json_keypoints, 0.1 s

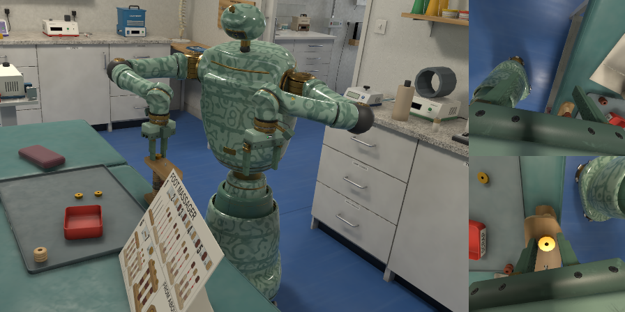R 472 -91 873, 1 -1 -100, -99 16 -1, 35. L 468 308 947, 0 0 -100, 92 -39 0, 95. Base. Camera 1546 873 1463, -79 -48 -37, -55 83 8
{"right": {"points": [471.1, -90.1, 992.7, 498.7, -95.5, 872.9, 444.7, -86.8, 872.6]}, "left": {"points": [468.5, 307.8, 1066.6, 521.2, 285.3, 946.5, 415.3, 330.1, 946.7]}, "base": [0.0, 0.0, 0.000]}

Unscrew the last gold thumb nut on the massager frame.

{"right": {"points": [472.5, -89.7, 993.1, 494.8, -106.9, 873.3, 450.4, -75.0, 873.0]}, "left": {"points": [468.6, 308.0, 1066.5, 521.3, 285.6, 946.4, 415.3, 330.3, 946.6]}}
